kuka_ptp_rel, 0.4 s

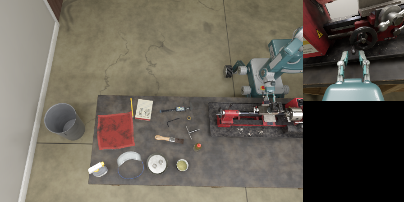R joints 51 34 135 127 73 18, 432 -264 909, 98 0 -18, -3 -99 -15, 26. Base. Camera 1023 -1102 2437, -37 1 -93, 2 100 0

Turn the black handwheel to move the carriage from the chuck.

PTP_REL {A1 -1.45, A2 0.49, A3 -1.46, A4 1.24, A5 -0.83, A6 0.62}
